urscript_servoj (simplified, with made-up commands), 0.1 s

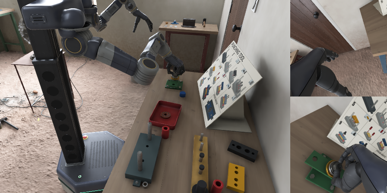R joints 14 68 -80 83 30 -93 84, 564 -42 888, 0 1 -100, 93 -36 0, 9, tips 18 30 107, 18 63 108, 7 45 63, -10 42 56, -22 42 51. L joints 78 73 -54 116 70 -96 24, 425 337 1053, 0 0 -100, -100 0 0, 96, tips 15 12 123, 21 -106 124, 4 -106 125, -13 -107 122, -28 -104 102. Torso joints 550. Base. Camera 228 -1031 1425, 13 82 -55, 99 -15 0
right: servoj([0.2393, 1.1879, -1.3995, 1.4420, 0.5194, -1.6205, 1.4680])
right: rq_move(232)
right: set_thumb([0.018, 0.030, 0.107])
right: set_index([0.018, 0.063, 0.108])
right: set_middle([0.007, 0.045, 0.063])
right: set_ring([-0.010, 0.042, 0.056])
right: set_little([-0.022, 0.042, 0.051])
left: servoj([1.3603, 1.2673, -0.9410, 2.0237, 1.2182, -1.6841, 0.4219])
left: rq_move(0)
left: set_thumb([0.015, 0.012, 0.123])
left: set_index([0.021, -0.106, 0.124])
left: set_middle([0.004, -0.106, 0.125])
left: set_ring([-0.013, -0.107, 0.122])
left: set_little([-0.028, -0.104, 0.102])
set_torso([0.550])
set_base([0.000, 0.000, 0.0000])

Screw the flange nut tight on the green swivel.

right: servoj([0.0450, 1.1930, -1.2992, 1.2241, 0.4942, -1.8652, 1.7882])
right: rq_move(255)
right: set_thumb([0.019, 0.046, 0.098])
right: set_index([0.021, 0.045, 0.098])
right: set_little([-0.021, 0.041, 0.051])
left: servoj([1.3590, 1.2671, -0.9418, 2.0203, 1.2179, -1.6829, 0.4203])
set_base([0.000, 0.000, 0.0002])
